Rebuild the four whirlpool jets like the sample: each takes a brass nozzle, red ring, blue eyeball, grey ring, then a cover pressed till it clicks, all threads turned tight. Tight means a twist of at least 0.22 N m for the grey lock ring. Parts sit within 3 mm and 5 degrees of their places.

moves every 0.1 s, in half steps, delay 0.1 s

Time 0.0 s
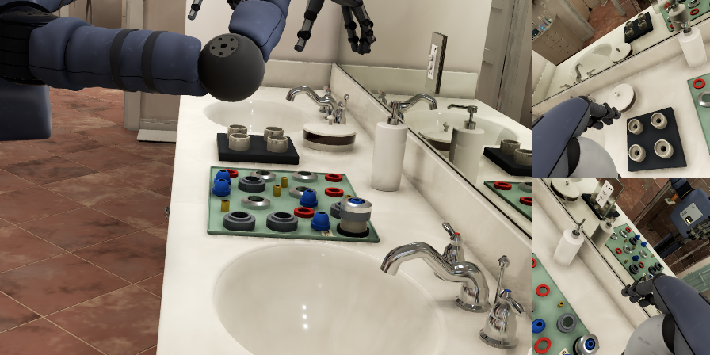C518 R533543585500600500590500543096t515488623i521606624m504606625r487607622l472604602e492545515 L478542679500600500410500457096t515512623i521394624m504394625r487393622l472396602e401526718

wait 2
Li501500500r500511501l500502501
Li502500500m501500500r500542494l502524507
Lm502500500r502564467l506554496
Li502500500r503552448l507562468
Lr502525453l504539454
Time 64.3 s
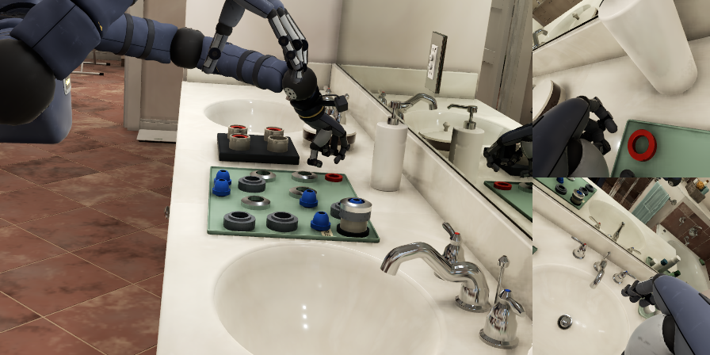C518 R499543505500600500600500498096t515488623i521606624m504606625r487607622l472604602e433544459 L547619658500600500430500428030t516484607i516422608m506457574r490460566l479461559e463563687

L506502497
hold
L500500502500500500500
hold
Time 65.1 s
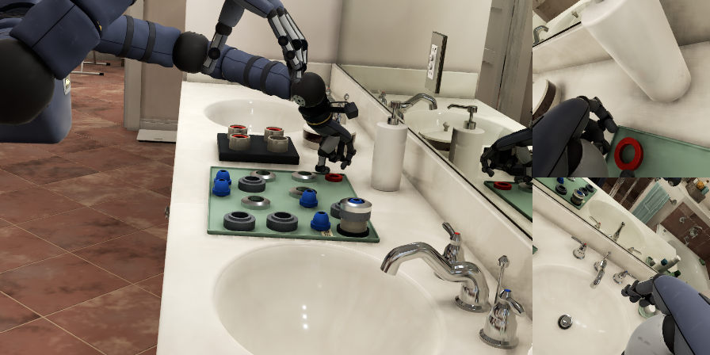C518 R499543505500600500600500498096t515488623i521606624m504606625r487607622l472604602e433544459 L550622657500600500433500426030t516484607i516422608m506457574r490460566l479461559e465564682

L500518500
hold
hold
hold
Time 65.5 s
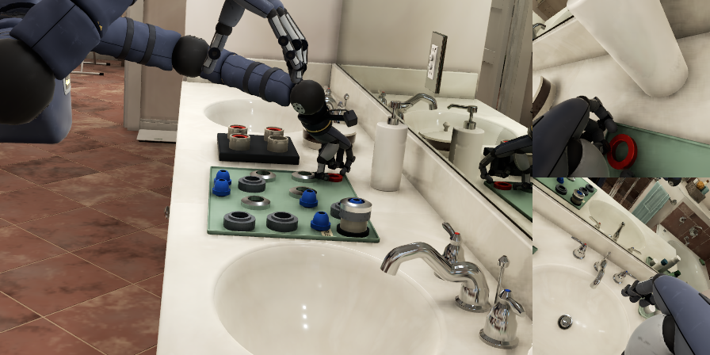C518 R499543505500600500600500498096t515488623i521606624m504606625r487607622l472604602e433544459 L550626657500600500433500426030t516484607i516422608m506457574r490460566l479461559e465566682

Lt501495500i501505500
hold
hold
Lt500497500i500505500
Li500505500
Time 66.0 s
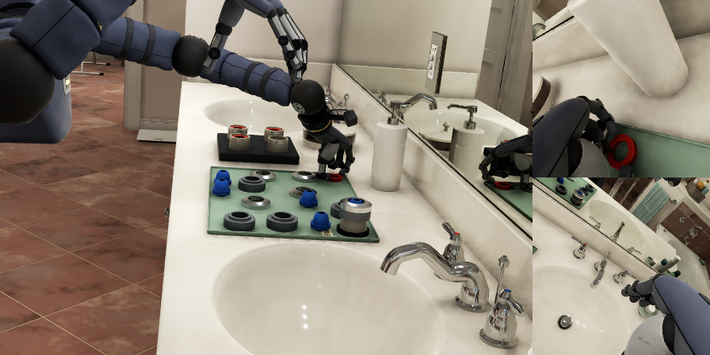C518 R499543505500600500600500498096t515488623i521606624m504606625r487607622l472604602e433544459 L550625657500600500433500426023t516479607i517427608m506457574r490460566l479461559e465566682

Li500505500
Lt500502499i500501499
Lt500499499i500502499m500500499r500500499l500500499
Lt500497498i500503498m500500497r500500497l500500498
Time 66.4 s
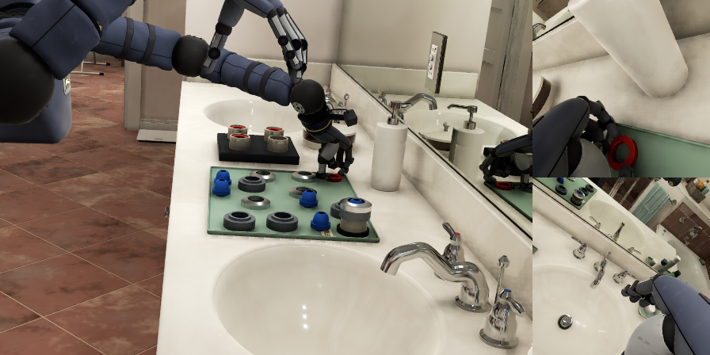C518 R499543505500600500600500498096t515488623i521606624m504606625r487607622l472604602e433544459 L550625657500600500433500426021t516480607i517430608m506457574r490460566l479461559e465566682

Lt501496499i501504499l501500497
L498494502t501496499i501505499m500500497r500500497
L495482505500502500500t500496499i501506498m500500497r500500497l501499497
L486466516500508500500t500495499i501507498m500500497
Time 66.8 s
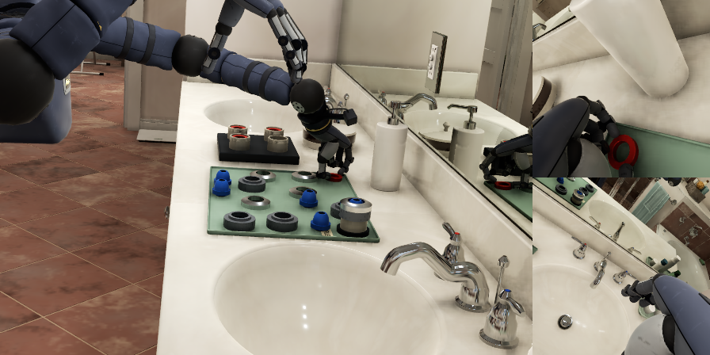C518 R499543505500600500600500498096t515488623i521606624m504606625r487607622l472604602e433544459 L550625657500600500433500426020t517478607i517430608m506457570r490460562l479461556e465566682

L473456533500518500500t500494498i501508497m500500497r500500497l500500498e473472563
L456452554500528500500m500500497r500500497l500500498e453468590
L437454576500534500500e428472611
L427460589500538500500m500500497r500499498l500499498e409476615
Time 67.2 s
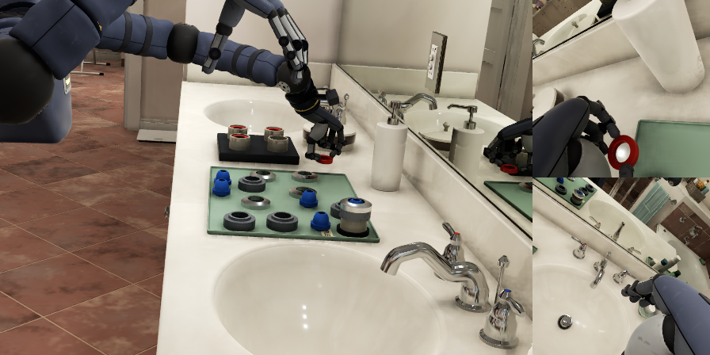C518 R499543505500600500600500498096t515488623i521606624m504606625r487607622l472604602e432544459 L543615665500600500422501438020t517479607i517430608m506456566r490460559l479461554e459561694

L425468592498540502500
L427474587498538502500
L432482579500534500500m500499498r499499499l500499499
L444494567500528500500
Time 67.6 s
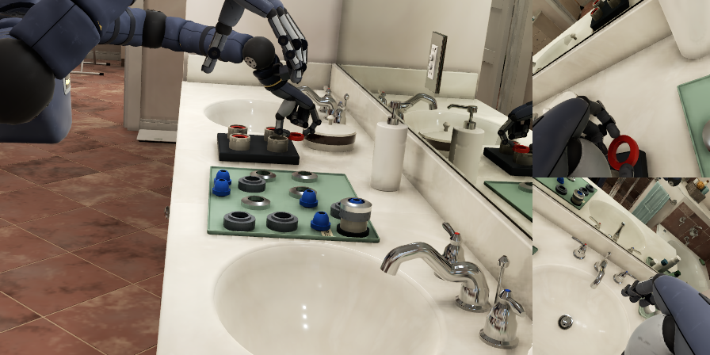C518 R499543505500600500600500498096t515488623i521606624m504606625r487607622l472604602e433544459 L527609684500600500408500462020t517478607i517430608m506456564r490459558l479460552e438557717

L459504551500522502500
L474508531500514502500t499494497r500499499l500499499
L490504513
hold
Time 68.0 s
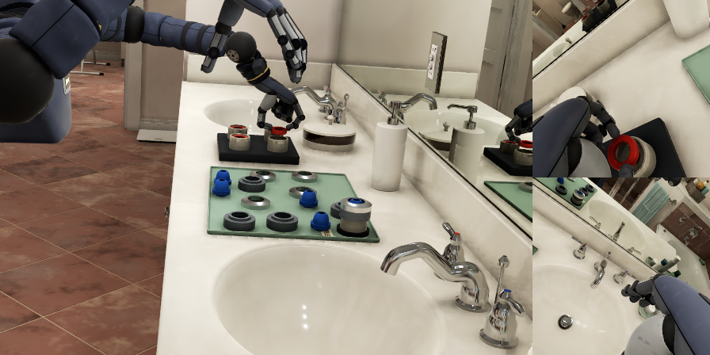C518 R499543505500600500600500498096t515488623i521606624m504606625r487607622l472604602e433544459 L519609694500600500403500475021t517478607i517430608m506455563r490458556l478458551e423556725

hold
hold
L500510500
L500520500
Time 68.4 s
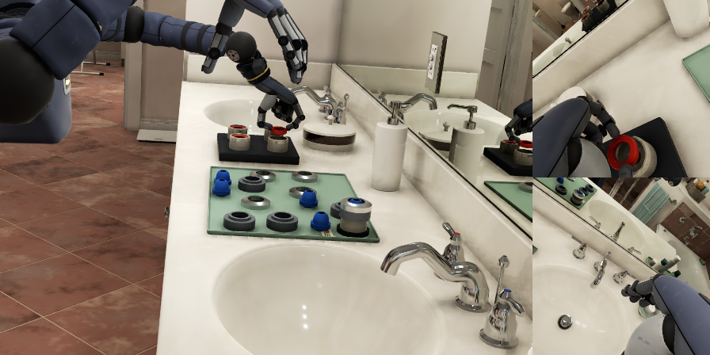C518 R499543505500600500600500498096t515488623i521606624m504606625r487607622l472604602e433544459 L519609694500600500403500475021t517478607i517430608m506455563r490458556l478458551e423556725

L500520500
L502514500
L500510498
L500508498
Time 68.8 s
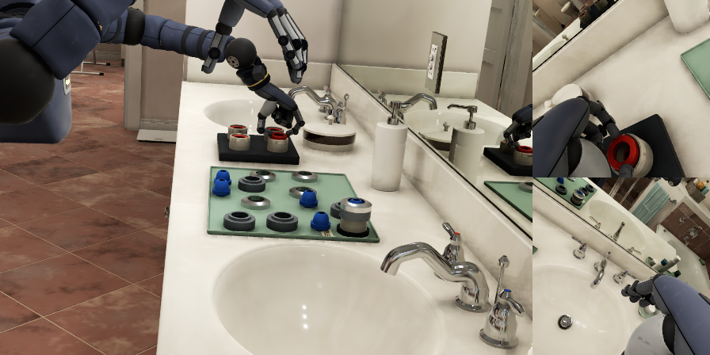C518 R499543505500600500600500498096t515488623i521606624m504606625r487607622l472604602e433544459 L519613694500600500403500475021t517478607i517430608m506455563r490458556l478458551e423557725

L500504500
hold
hold
L500498500500502500500t500497499i501504499
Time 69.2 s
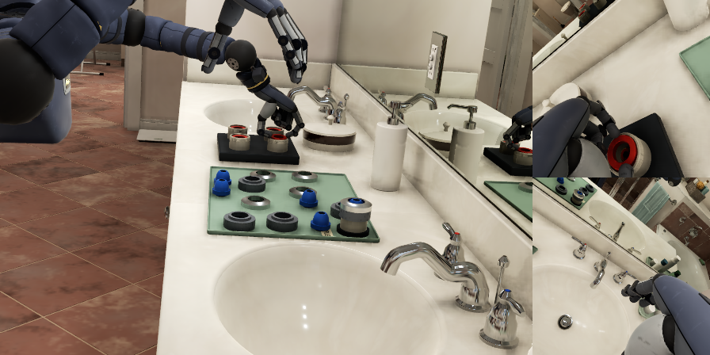C518 R499543505500600500600500498096t515488623i521606624m504606625r487607622l472604602e433544459 L519614694500600500403500475021t517478607i517430608m506455563r490458556l478458551e423558725

Lt500501500i500501500
Lt500502500i500498500
Lt499503500i499497500
L500500500500502500500t499505500i499493500m500500501r500500501l500500501
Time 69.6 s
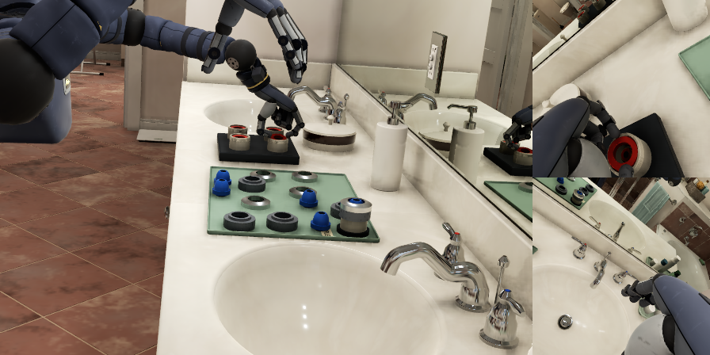C518 R499543505500600500600500498096t515488623i521606624m504606625r487607622l472604602e433544459 L519614694500600500403500476022t517480607i517429608m506455563r490458556l478458551e423558725

L498498500i499494500m500501506r500500503l500502504
L497488495m500502507r500501503l500501503e502488500
L495476489m500501507r500502507l500501504
L489470474m500500506
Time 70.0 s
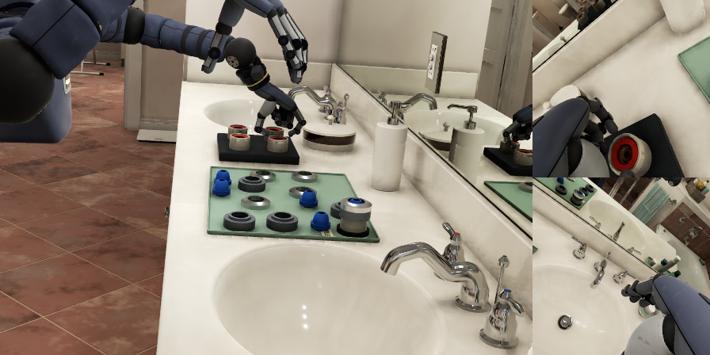C518 R499543505500600500600500498096t515488623i521606624m504606625r487607622l472604602e433544459 L519612693500600500403500477029t516484607i516423608m506457569r490458559l478459554e423557725

L483470459500498500500r500500504l501502504
L483478451m500499503r500500502
L482490453500498500500r500500502l501501503
L488498472m500500501
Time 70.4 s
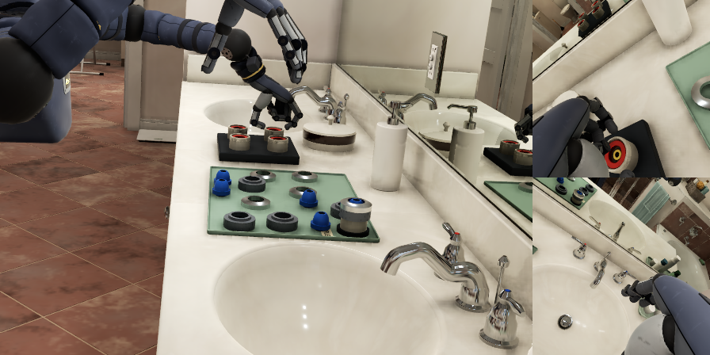C518 R499543505500600500600500498096t515488623i521606624m504606625r487607622l472604602e432544459 L515607684500600500403500476030t516484607i516423608m506456574r490460564l479461558e424555725

L495500491
L500500500
hold
hold
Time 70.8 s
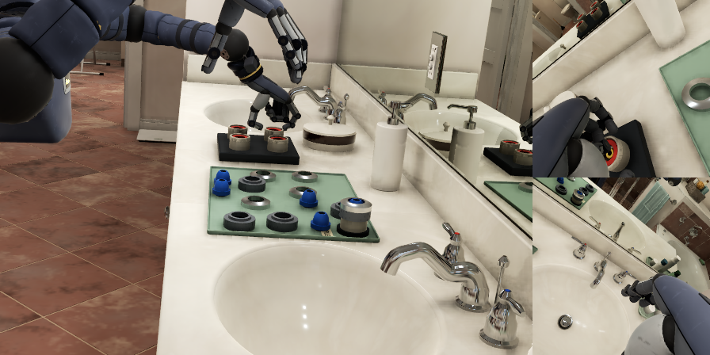C518 R499543505500600500600500498096t515488623i521606624m504606625r487607622l472604602e432544459 L515607682500600500403500475029t516484607i516423608m506457574r490460566l479461559e425555724

Lt501501504i500497505m500500504
Lt502508512i501488513m499495522
Lt501518516i502478516m499476542
Lt498524512i504477510m500445545
Lt499519505i506488504m501444529
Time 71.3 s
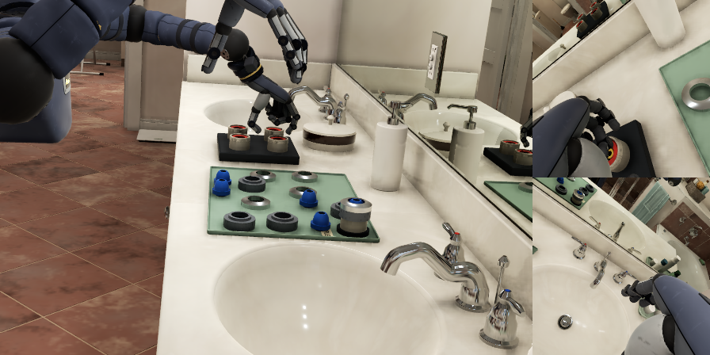C518 R499543505500600500600500498096t515488623i521606624m504606625r487607622l472604602e432544459 L515607682500600500403500475046t517492619i516409621m505452597r490460566l479461559e425555724

Lt499511500i504495500m501460509
Lt500504499i504498500m501483500
hold
L498498498t499493501i502504501m500503499
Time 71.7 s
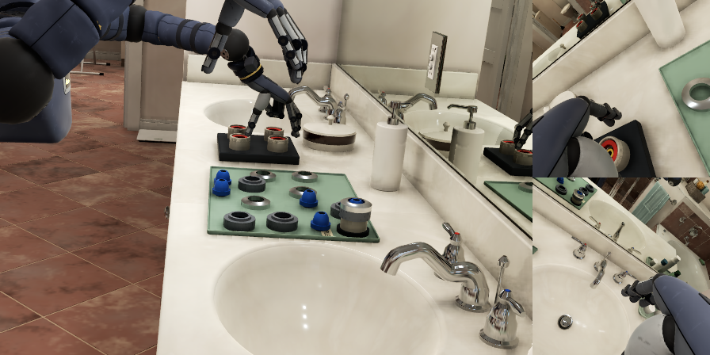C518 R499543505500600500600500498096t515488623i521606624m504606625r487607622l472604602e432544459 L515607682500600500403500475096t516511623i522395625m506396626r490460566l479461559e425555724

L492492485t499489501i501512500m500511499
L487486466500502500500t500487501i500511500m500511500
L478488438500508500500t500488500i500507499m500512500
L469496417500512500500t500489500i500509499m500512500
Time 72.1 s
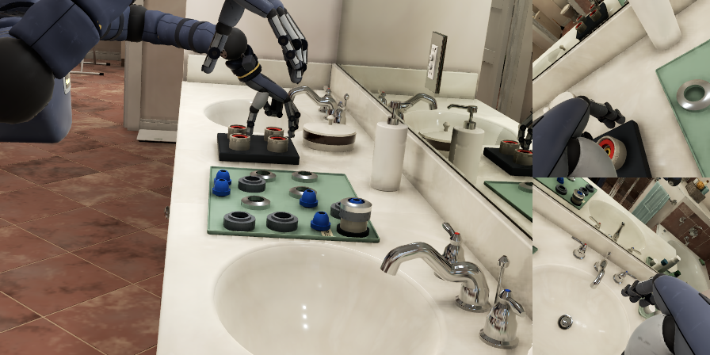C518 R499543505500600500600500498096t515488623i521606624m504606625r487607622l472604602e432544459 L513605679500600500403500476081t515501625i524407626m506404625r490460566l479461559e426555724

L461506400500514500500t500488500i500512500m500512500e533504482
L455510389500516500500t500487500i500512500m500512500e544504474
L454514383500516500500t500489500i500512500m500512500e551512469
L454516383500516502500t500498500i500501500m500501500e558518460
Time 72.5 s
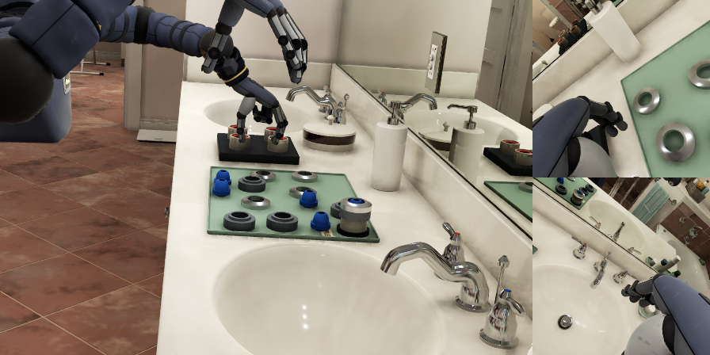C518 R499543505500600500600500498096t515488623i521606624m504606625r487607622l472604602e432544459 L505606658500600500401500486054t515487625i524419625m506418625r490460566l479461559e432556720

L454518383500518502500t500494499i500504499m500503499r500500498l500500498e563520450
L455518385500518500500t500498500i500503500m500503500r500500501l500500501e564522444
L458518393500516500500i500503500m500504500r499500500l500500501e561522440
L463516406500514500500i500502500r500500501e552522443
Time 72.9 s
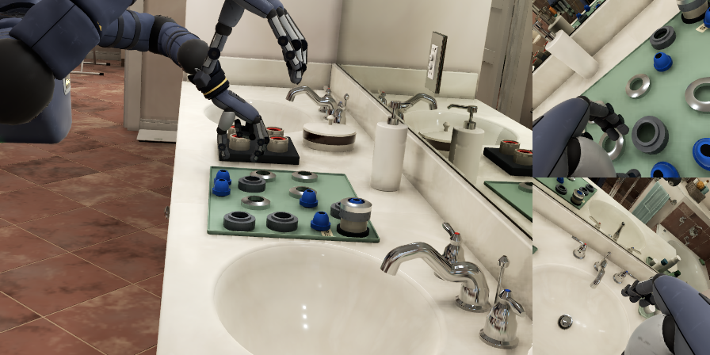C518 R499543505500600500600500498096t515488623i521606624m504606625r487607622l472604602e433544459 L495609633500600500400500499041t515480624i524425625m506424625r490460565l479461558e446560710

L472516427498510500500t500497500e539518451
L479516449500506502500t500493499i500503500m500503500r500500498l501500498
L489508474500504502500t500498499i500501500m500501500r500501500l501500500
Lt500502500r500500501
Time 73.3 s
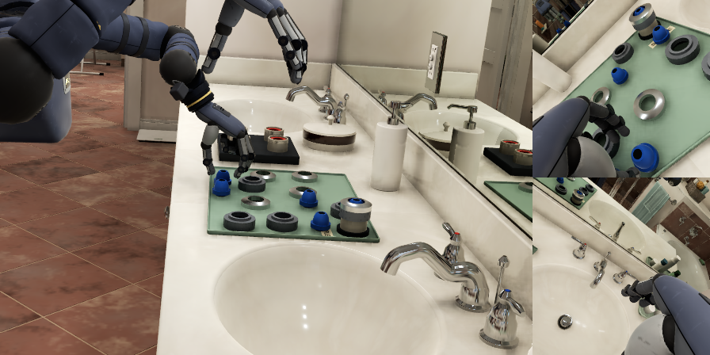C518 R499543505500600500600500498096t515488623i521606624m504606625r487607622l472604602e432544459 L489613616500600500400500506036t515478624i524427625m506426625r490460566l479461559e455564699

L500500502i500499500r500500501l500500501
hold
L500502500
L500516500
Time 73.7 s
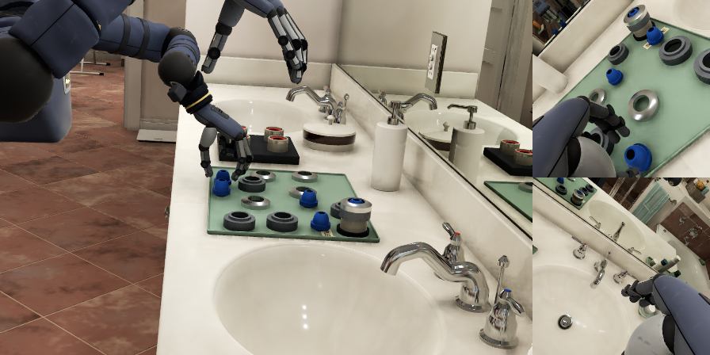C518 R499543505500600500600500498096t515488623i521606624m504606625r487607622l472604602e432544459 L489613615500600500400500507037t515479624i524427625m506427625r490460566l479461560e456564698

L500530500
L500530502
L500520502
L500510500
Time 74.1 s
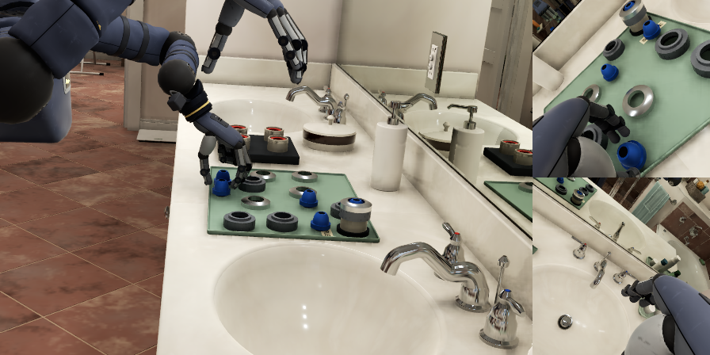C518 R499543505500600500600500498096t515488623i521606624m504606625r487607622l472604602e432544459 L489618615499600500400499507037t515479624i524427625m506427625r490460566l479461560e455567698

hold
hold
hold
Lt500496500i500503500m500504500
Lt500495500i500504500m500505500
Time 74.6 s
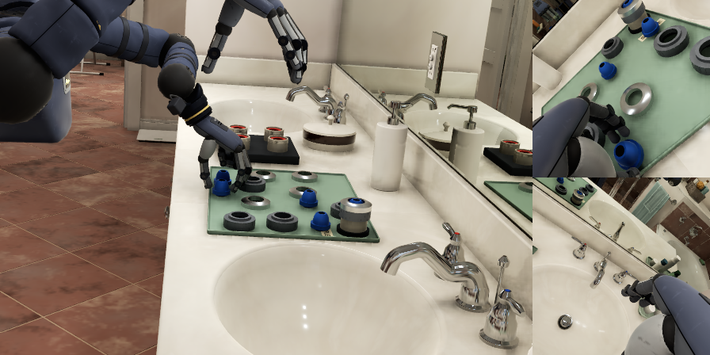C518 R499543505500600500600500498096t515488623i521606624m504606625r487607622l472604602e432544459 L489619615500600500400500507037t515479624i524427625m506427625r490460566l479461560e455568698

Lt500495500
Lt500496500i500504500m500505500
Lt500496500i500504500m500505500
Lt500496500i500504500m500505500
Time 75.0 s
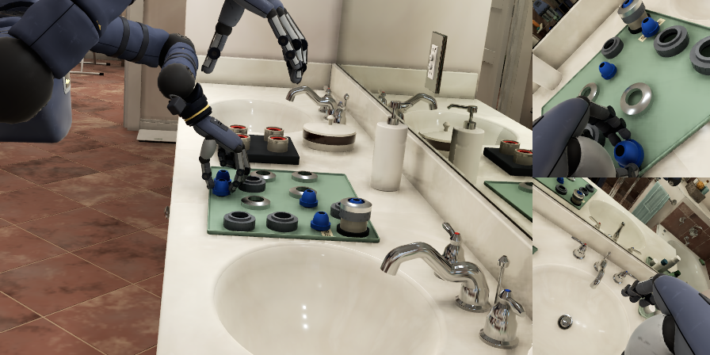C518 R499543505500600500600500498096t515488623i521606624m504606625r487607622l472604602e432544459 L489619615500600500400500507028t515474624i524431625m506432625r490460566l479461560e455568698

Lt500501500i500504500m500499500
Li500504500
Li500502500
Lt500494499i500501500m500504499
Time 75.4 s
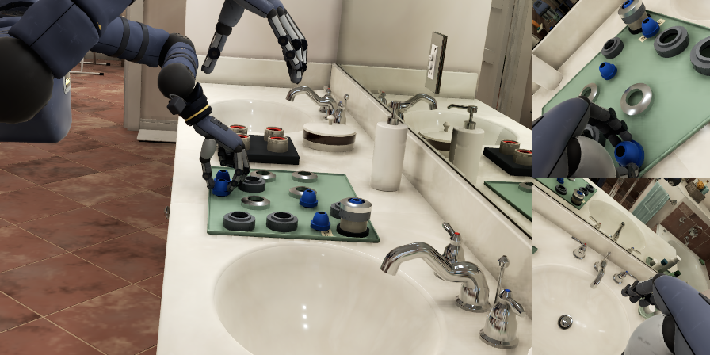C518 R499543505500600500600500498096t515488623i521606624m504606625r487607622l472604602e432544459 L489619615500600500400500507026t515475625i524435625m506433626r490460566l479461560e455568698

Lt500491498i499501499m500506498r500500497l500500498
Lt500493499m500504499
L500498502i499502499m500504499r500500497l501500497
L500486502t501493499m500505499r500500497l501499497
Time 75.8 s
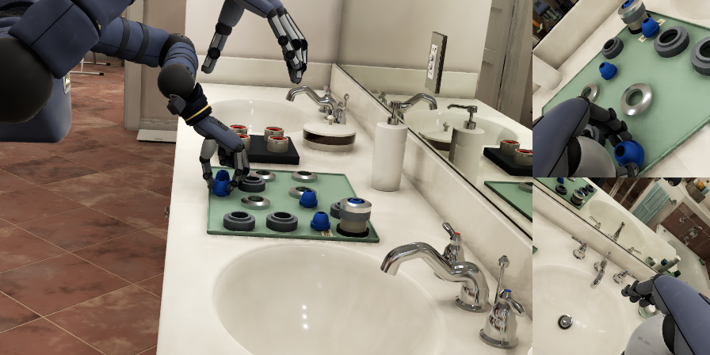C518 R499543505500600500600500498096t515488623i521606624m504606625r487607622l472604602e432544459 L489619615500600500400500507024t515473624i523435625m506433625r490460564l479461558e455568698

L501472506500498498500t501492498i500503499m500506498r500500497
L501456522500494498500r500500497l500500498
L502448545500490500500r500500497l500500498
L503452577500486502500l500500498e459460559
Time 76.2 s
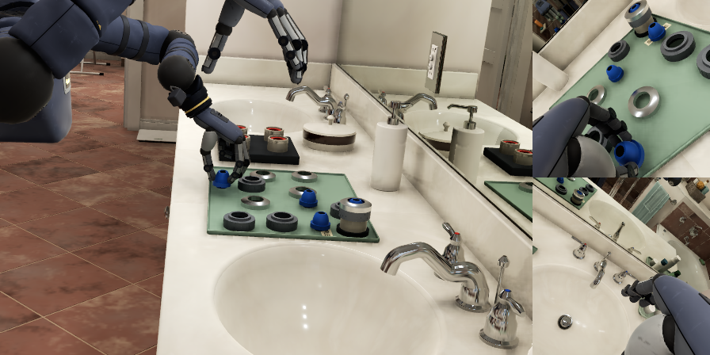C518 R499543505500600500600500498096t515488623i521606624m504606625r487607622l472604602e432544459 L489615616500600500400500506023t515473624i523435625m506433626r490460561l479460555e454565700

L505462606500482500500e435462576
L506472618500482500500r500499498l500499498e416472581
L506480620500482500500e409474574
L508484620500480500500
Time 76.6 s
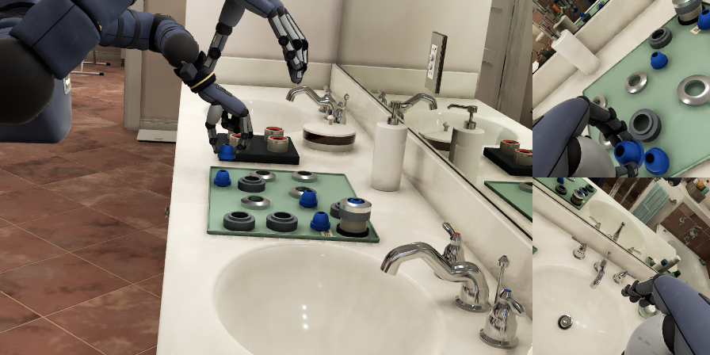C518 R499543505500600500600500498096t515488623i521606624m504606625r487607622l472604602e432544459 L490605638500600500400500493023t515473624i524435625m506433626r490460558l479460553e441558714

L508488620500480500500r500498499l500499499
L508490620500482500500
L507492622502482500500
L505494622502482500500t500492498
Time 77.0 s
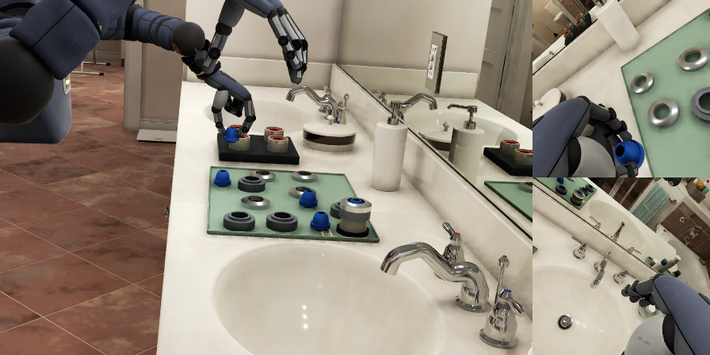C518 R499543505500600500600500498096t515488623i521606624m504606625r487607622l472604602e433544459 L491602664500600500402500479023t515473624i524435625m506433626r490458557l478459551e421554726

L507496622500482500500t500491498i500504499m500507497
L508496620500480500500t500489498r499499499
L506498618500480500500m500508497
L505500612502484500500
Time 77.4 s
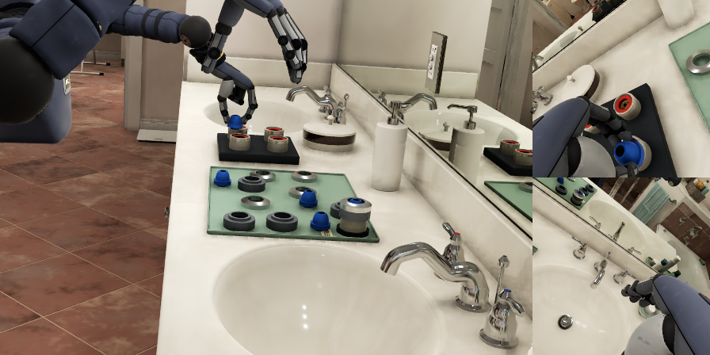C518 R499543505500600500600500498096t515488623i521606624m504606625r487607622l472604602e433544459 L493601690500600500406500466023t515473624i524436625m506433626r490457556l478459551e404552731

L504502600502486500500e465488505
L506506575500488498500
L505508551500490498500
L500508526
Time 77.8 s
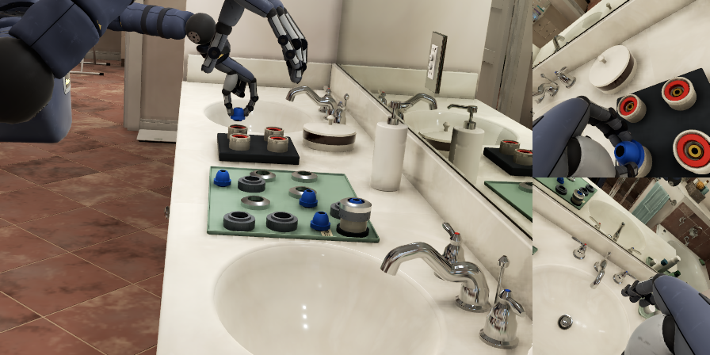C518 R499543505500600500600500498096t515488623i521606624m504606625r487607622l472604602e432544459 L494602711500600500410500456023t515472625i524436625m506433626r490457556l478458551e396550732

hold
L500500500
hold
L500502500
L500512500
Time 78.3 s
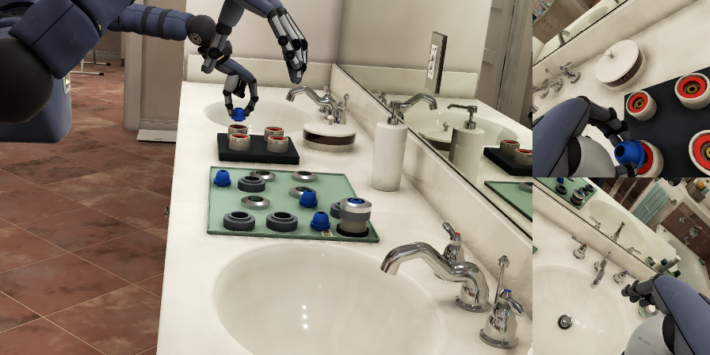C518 R499543505500600500600500498096t515488623i521606624m504606625r487607622l472604602e432544459 L494603715500600500411500454023t515472625i524436625m506433626r490457556l478458551e396550732

L500524500
L500526500
L500520500
L500512500
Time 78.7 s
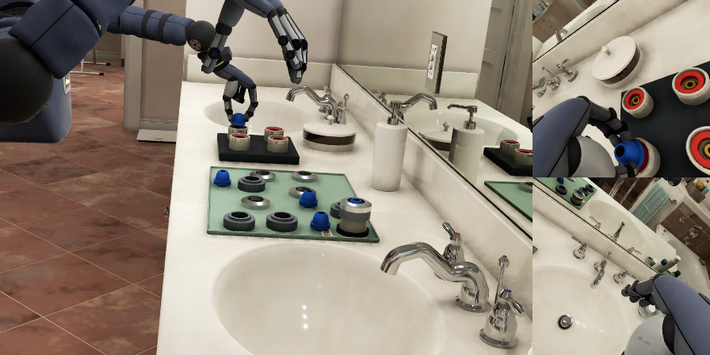C518 R499543505500600500600500498096t515488623i521606624m504606625r487607622l472604602e432544459 L494607715500600500411500454023t515472625i524436625m506433626r490457556l478458551e396551732

L500508500
hold
L500502500t501489497m499509496
hold
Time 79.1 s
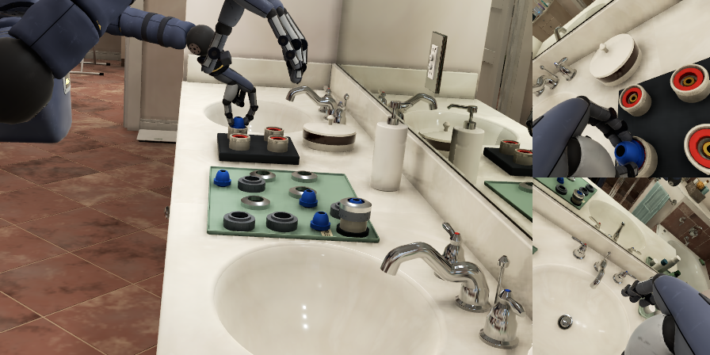C518 R499543505500600500600500498096t515488623i521606624m504606625r487607622l472604602e432544459 L494609715501600500411501454023t515472625i524436625m506433626r490457556l478458551e396552732

hold
Lt501490498i499502500m500508497
Lt501494499i499501500m500505498
Lt500498500i500501500m500502500
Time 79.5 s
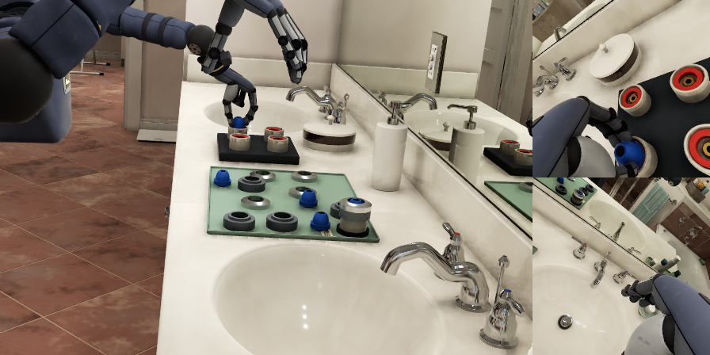C518 R499543505500600500600500498096t515488623i521606624m504606625r487607622l472604602e432544459 L494609715500600500411501454023t515473624i524436625m506434625r490457556l478458551e396552732

Lt500501500i501500500m500499500
L500502500500502502500t500502500i501498500m500498500
Lt500503500i500496500m500496500
L500500500500502500500t500504500i500495500m500495500
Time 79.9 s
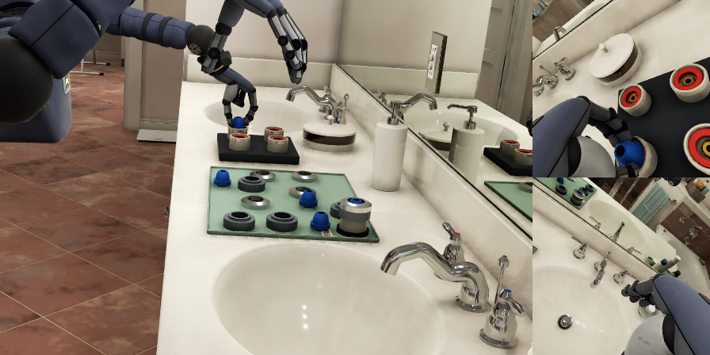C518 R499543505500600500600500498096t515488623i521606624m504606625r487607622l472604602e432544459 L494609715500600500411500454025t515474625i525435625m506433625r490457556l478458551e396552732

L500498500t500506500i499493500m500495500r500502503l501502502
L501480496r501503504l501502505
L506462485500502500500t500502500r500502507l500501504
L517460454500508500500r500501505l500501503
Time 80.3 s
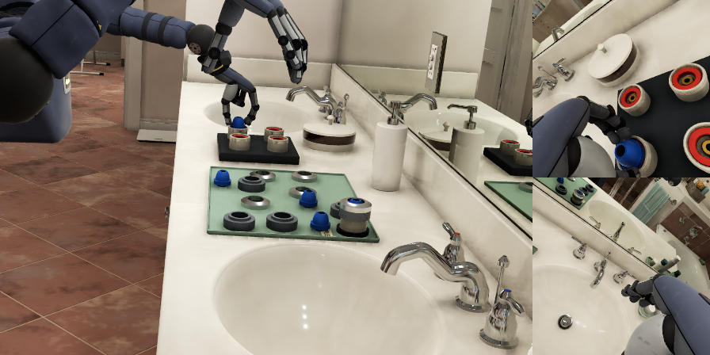C518 R499543505500600500600500498096t515488623i521606624m504606625r487607622l472604602e432544459 L494607714500600500411500455037t515480625i524428625m506427625r490459558l479460553e396551732

L527472421500512500500m501500500r500501503l500500502
L539486396500514500500r500500502e572502490
L545496383500514500500r500500502l501500502
L546504375500516500500r500500502
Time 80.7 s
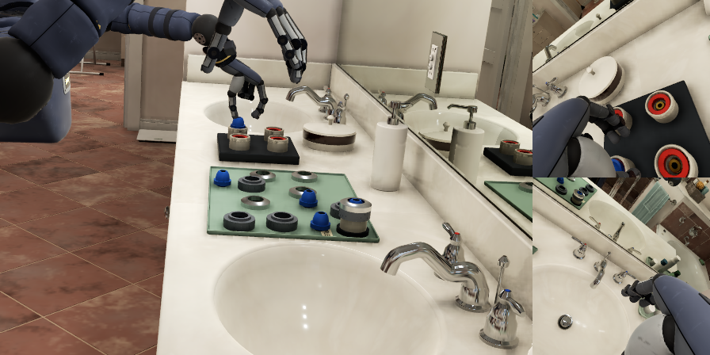C518 R499543505500600500600500498096t515488623i521606624m504606625r487607622l472604602e432544459 L499601699500600500408500462038t515480625i524427625m506427625r490460563l478461557e406552730

L544510373500516500500r500500502l500500502
L544512375500516500500l500500502e599512459
L544512375498516500500e598510449
L543512377500516500500e597512439
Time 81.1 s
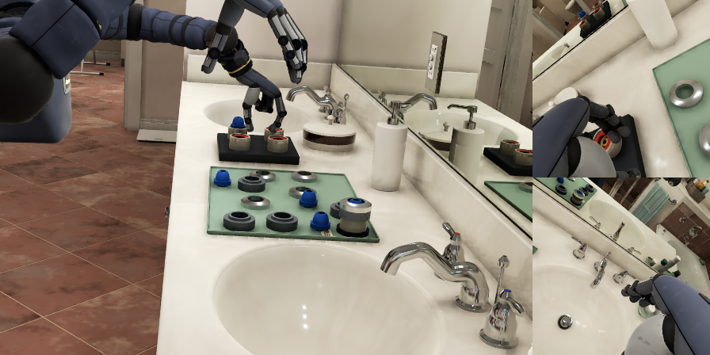C518 R499543505500600500600500498096t515488623i521606624m504606625r487607622l472604602e433544459 L509603672500600500404500473038t515480625i524427625m507427625r490460566l478461559e428554723

L543516377500516500500e592514432
L543518377500516500500e587514425
L543518377498516498500e580514420
L543518377498516498500e572514415
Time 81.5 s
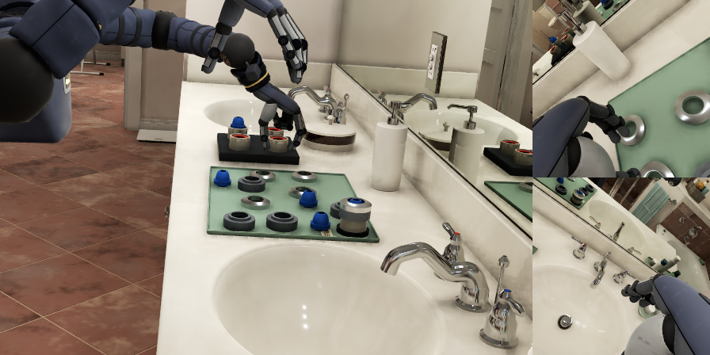C518 R499543505500600500600500498096t515488623i521606624m504606625r487607622l472604602e432544459 L519606646499600500401499485038t515480625i524427625m507427625r490460566l478461560e448557709

L543518379500516500500e568514406
L538518386500516500500e555514413
L534518400498514498500e544512419
L527516425498510498500
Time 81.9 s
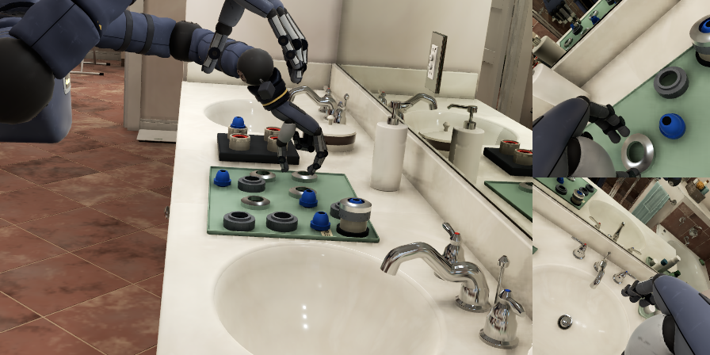C518 R499543505500600500600500498096t515488623i521606624m504606625r487607622l472604602e433544459 L528610620499600500400499497038t515480625i524427625m507427625r490460566l478461560e462560689

L519514448500508498500
L510510475
L501504492
hold
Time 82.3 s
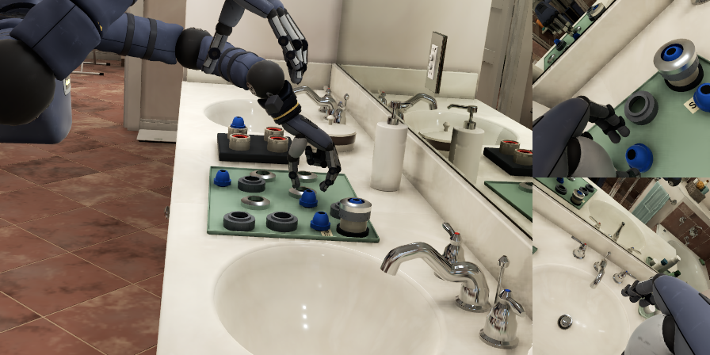C518 R499543505500600500600500498096t515488623i521606624m504606625r487607622l472604602e433544459 L532613607500600501400500503038t515480625i524427625m507427625r490460566l478461560e467562679

hold
hold
hold
L500514502
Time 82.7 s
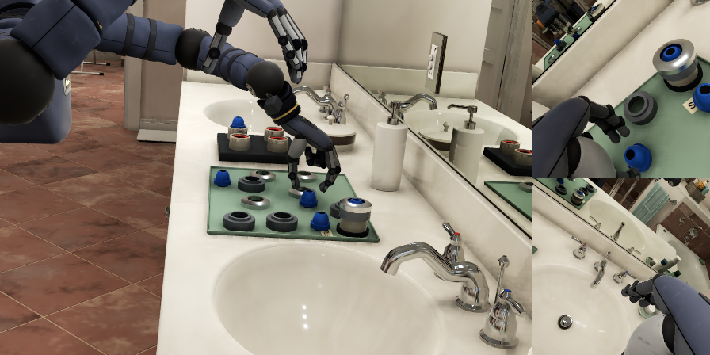C518 R499543505500600500600500498096t515488623i521606624m504606625r487607622l472604602e433544459 L532613607500600500400500503038t515480625i524427625m507427625r490460566l478461560e467562679

L500530502
L500530502
L500520500
L500510500
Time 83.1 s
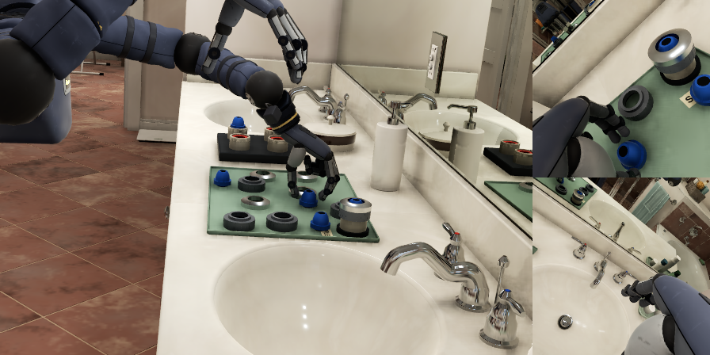C518 R499543505500600500600500498096t515488623i521606624m504606625r487607622l472604602e433544459 L532618608500600500400500503038t515480625i524427625m507427625r490460566l478461560e467564679

hold
hold
Lt500495500i500503501m500505500
Lt500494500
Lt500494500i500504500m500505500
